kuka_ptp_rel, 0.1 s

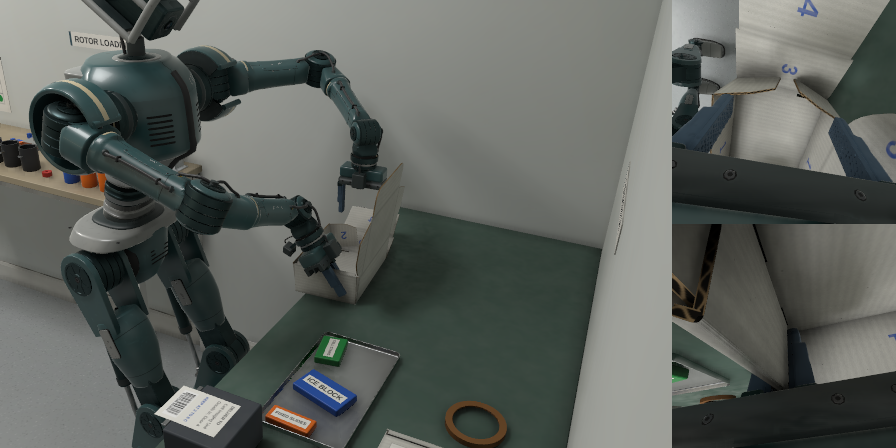R joints 72 2 -109 82 37 -68 97, 498 66 833, 56 4 -82, -6 100 1, 9. L joints 94 59 -112 103 89 -72 -42, 443 301 924, -1 -1 -100, 100 8 -1, 96. Torso joints 445. Base. Camera 984 -1062 1592, -37 82 -44, 91 42 3

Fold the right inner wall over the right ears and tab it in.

R: GRIP(6.6)
L: PTP_REL {A1 -0.35, A2 -0.09, A3 -0.09, A4 -0.04, A5 -0.34, A6 0.39, A7 -0.09}
